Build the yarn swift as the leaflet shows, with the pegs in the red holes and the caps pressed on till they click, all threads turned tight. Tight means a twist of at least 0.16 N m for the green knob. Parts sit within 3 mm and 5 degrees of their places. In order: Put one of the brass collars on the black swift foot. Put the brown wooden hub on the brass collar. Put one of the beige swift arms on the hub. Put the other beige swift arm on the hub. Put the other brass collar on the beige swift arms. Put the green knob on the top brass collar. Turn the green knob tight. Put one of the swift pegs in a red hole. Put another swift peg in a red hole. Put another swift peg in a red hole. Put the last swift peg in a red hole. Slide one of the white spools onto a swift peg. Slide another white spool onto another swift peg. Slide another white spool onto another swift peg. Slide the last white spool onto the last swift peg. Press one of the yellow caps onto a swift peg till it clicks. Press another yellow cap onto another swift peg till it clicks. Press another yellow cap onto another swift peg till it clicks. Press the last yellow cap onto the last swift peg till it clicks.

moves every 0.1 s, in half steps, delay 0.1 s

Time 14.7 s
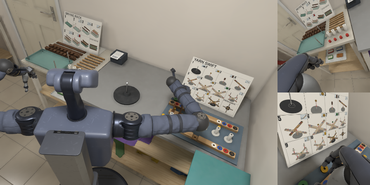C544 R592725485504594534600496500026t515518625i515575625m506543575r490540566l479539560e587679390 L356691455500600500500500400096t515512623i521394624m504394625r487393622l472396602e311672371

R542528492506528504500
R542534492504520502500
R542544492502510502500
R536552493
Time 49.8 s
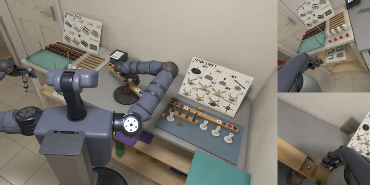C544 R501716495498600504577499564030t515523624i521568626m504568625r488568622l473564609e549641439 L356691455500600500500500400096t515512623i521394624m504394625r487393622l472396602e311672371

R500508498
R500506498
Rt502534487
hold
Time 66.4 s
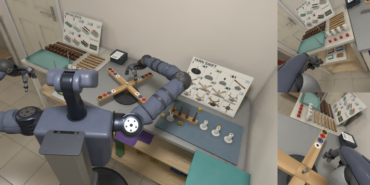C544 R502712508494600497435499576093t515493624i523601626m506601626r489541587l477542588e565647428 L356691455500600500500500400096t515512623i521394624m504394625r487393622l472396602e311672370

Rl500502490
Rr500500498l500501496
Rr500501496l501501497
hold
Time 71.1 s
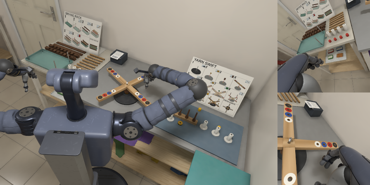C544 R527708488495600499497500600039t515521624i523574625m506575625r490540566l479540559e574634398 L356691455500600500500500400096t515512623i521394624m504394625r487393622l472396602e311672371

R547504462498536500500
R547504462498536500500
R547504462498536498500
R547504462498536498500
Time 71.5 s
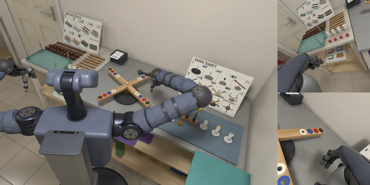C544 R539709478495600500527501596040t515519624i523575625m506575625r490540566l479539559e577636389 L356691455500600500500500400096t515512623i521394624m504394625r487393622l472396602e311672371

R547504462498536498500e501496468
R547504462498536498500
R547504462498536498500
R547504462498536498500
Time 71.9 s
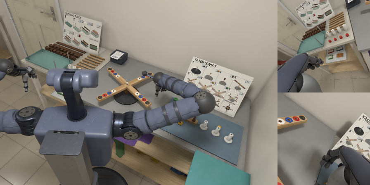C544 R549710470496600501552501585041t515519624i523575625m506575625r490540567l479539559e578637382 L356691455500600500500500400096t515512623i521394624m504394625r487393622l472396602e311672370

R547504462496536498500
R547504462496536498500
R547504462498536498500
R547506464498536498500
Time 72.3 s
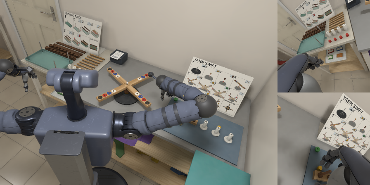C544 R560711462497600501573502568041t515519624i523575625m506575625r490540567l479539559e577635376 L356691455500600500500500400096t515512623i521394624m504394625r487393622l472396602e311672370

R545508464498536498500
R543510466498536498500
R539512467498536498500e490488498
R537514471498536498500e494490504
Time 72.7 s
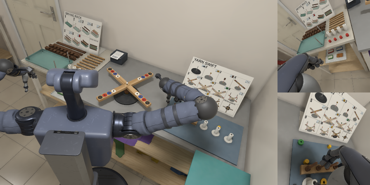C544 R570712454498600501589501546041t515519624i523575625m506575625r490540567l479539559e576633372 L356691455500600500500500400096t515512623i521394624m504394625r487393622l472396602e311672370

R535516473498536498500e498496508
R531520475500536498500
R531524475498536498500
R529528477498528500500
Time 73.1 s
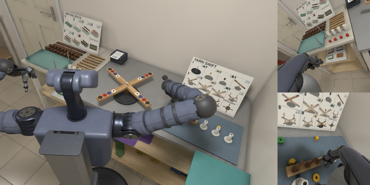C544 R577715449499600501597501523041t515519624i523575625m506575625r490540567l479539559e575632373 L356691455500600500500500400096t515512623i521394624m504394625r487393622l472396602e311672371

R527536479500520500500
R529556477500510500500
R529572477
R521578483
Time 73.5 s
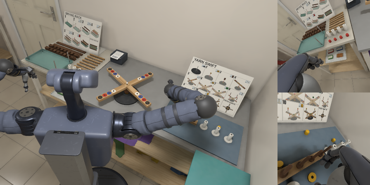C544 R584725443500600500600500504041t515519624i523575625m506575625r490540567l479539559e577635375 L356691455500600500500500400096t515512623i521394624m504394625r487393622l472396602e311672371

R512570490
R504552496e513528523
R500530500e510520512
R498514500e506512506
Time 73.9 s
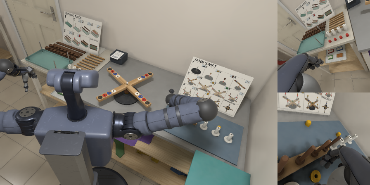C544 R587739441499600500600501504041t515519624i523575625m506575625r490540567l479539559e581642378 L356691455500600500500500400096t515512623i521394624m504394625r487393622l472396602e311672371

hold
hold
hold
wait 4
R500508500
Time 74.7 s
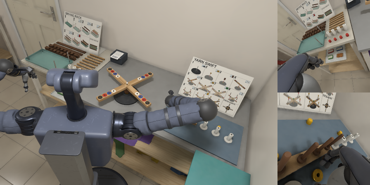C544 R587741441500600500600500504041t515519624i523575625m506575625r490540567l479539559e581643379 L356691455500600500500500400096t515512623i521394624m504394625r487393622l472396602e311672370

R502518500500502498500t500504500i500496500m500496500
R502522500t500505500i500495500
R502520500m500495500
R502512500t500504500i500495500m500496500
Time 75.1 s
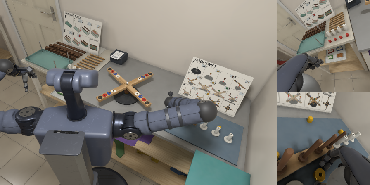C544 R587745441500600500600500503034t515522624i523571625m506571625r490540567l479539559e583646380 L356691455500600500500500400096t515512623i521394624m504394625r487393622l472396602e311672370

R500504498t500503500i500495500m500496500
Rt500503500i500495500m500496500
Rt500504500i500495500m500495500
R500502500t500501500i500499500m500499500
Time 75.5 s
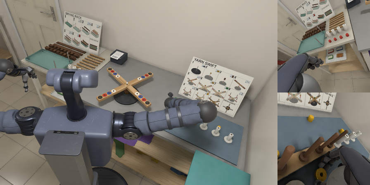C544 R587746441500600500600500503027t515525624i524566625m506567625r490540567l479539559e583648380 L356691455500600500500500400096t515512623i521394624m504394625r487393622l472396602e311672370

Rt500509498i499496499m500497499r500500498
Rt501517495i499493497m500494497r500500497l500500497
Rt502522493i499490496m499491496r500500497
Rt502520494i499490497r500500497
Rt502520494i498489497m500490496r500500497l501501498
